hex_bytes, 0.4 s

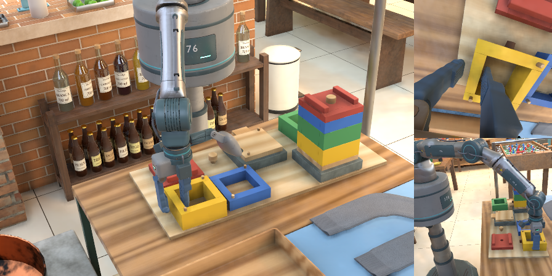R -105 829 1062, 0 100 1, 91 0 41, 38. Camera 879, -3 52 85, 100 5 0

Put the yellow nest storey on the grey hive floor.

80080880C800800800FFF
